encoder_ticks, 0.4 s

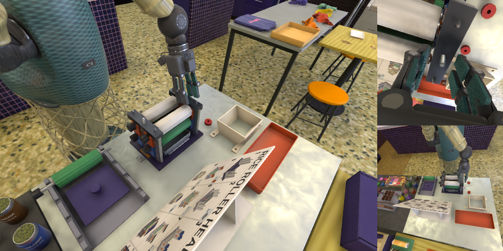R joints 151 0 35 115 -50 -38 81, 660 42 1025, 30 -7 -95, 21 98 0, 44. Torso joints 582. Base. Camera 914 -417 1432, -32 60 -73, 86 51 5
3767,2050,2446,3354,1477,1619,2975,44,582,0,0,2048

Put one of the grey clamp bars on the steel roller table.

3767,2050,2446,3354,1478,1619,2974,6,582,0,0,2048
